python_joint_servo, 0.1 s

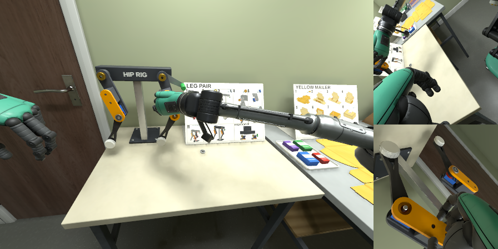R joints 114 42 -93 106 30 -33 -35, 689 -32 244, 100 -5 -1, 5 95 -31, 18, tips 17 24 107, 17 69 108, 7 45 63, -10 43 56, -22 41 51. L joints 101 68 -60 94 124 -97 -56, 478 276 203, 0 -1 -100, 3 100 -1, 52, tips 15 -13 124, 24 -80 125, 6 -80 125, -10 -40 66, -22 -39 60. Torso joints 143. Base. Camera 212 -15 405, 86 -16 -48, -16 -99 4
right.servo_j([1.986, 0.741, -1.616, 1.853, 0.520, -0.584, -0.605])
right.gripper.move(0.018)
right.move_thumb(0.017, 0.024, 0.107)
right.move_index(0.017, 0.069, 0.108)
right.move_middle(0.007, 0.045, 0.063)
right.move_ring(-0.010, 0.043, 0.056)
right.move_little(-0.022, 0.041, 0.051)
left.servo_j([1.764, 1.191, -1.049, 1.645, 2.169, -1.695, -0.975])
left.gripper.move(0.052)
left.move_thumb(0.015, -0.013, 0.124)
left.move_index(0.024, -0.080, 0.125)
left.move_middle(0.006, -0.080, 0.125)
left.move_ring(-0.010, -0.040, 0.066)
left.move_little(-0.022, -0.039, 0.060)
torso.move(0.143)
base.move(0.000, 0.000, 0.000)

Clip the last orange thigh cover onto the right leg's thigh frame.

right.servo_j([1.993, 0.738, -1.619, 1.847, 0.533, -0.582, -0.612])
right.gripper.move(0.003)
right.move_thumb(0.017, 0.027, 0.106)
right.move_index(0.017, 0.065, 0.107)
right.move_ring(-0.010, 0.043, 0.055)
right.move_little(-0.021, 0.041, 0.052)
left.servo_j([1.764, 1.190, -1.049, 1.644, 2.169, -1.695, -0.975])
left.gripper.move(0.053)
left.move_ring(-0.010, -0.040, 0.065)
left.move_little(-0.021, -0.039, 0.060)
